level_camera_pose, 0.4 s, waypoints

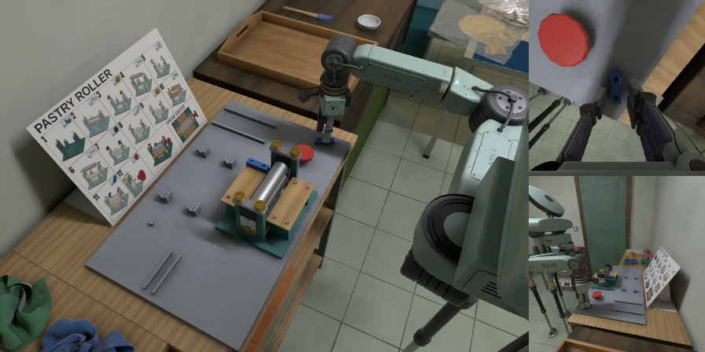R 169 786 799, 0 100 0, -3 0 100, 30. Camera 845, 0 77 63, 100 0 0
R542696450500600500497500600030

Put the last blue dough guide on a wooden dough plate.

R542703449500600500497500600030
